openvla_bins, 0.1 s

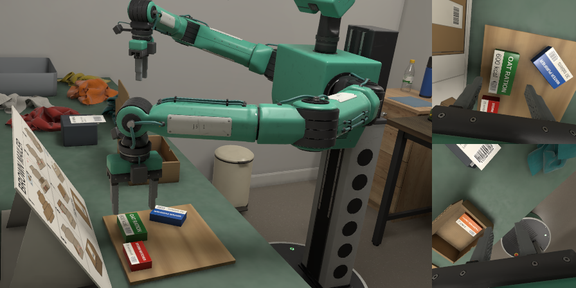R -249 -228 1493, -7 93 36, 20 -34 92, 36. L -183 138 998, -8 93 36, 91 -8 41, 72. Base. Camera 1395, 8 -93 -35

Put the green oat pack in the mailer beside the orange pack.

128 128 128 128 128 128 84 126 139 133 128 130 129 167 128 128 128
